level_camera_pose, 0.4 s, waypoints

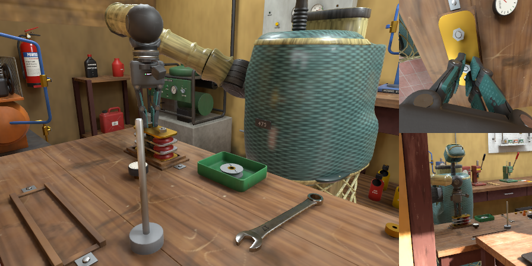R -131 173 676, 0 100 0, -96 0 -29, 12. Camera 1075, 0 30 95, 100 0 0
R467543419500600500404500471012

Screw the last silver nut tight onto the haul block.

R467544419500600500402500480000
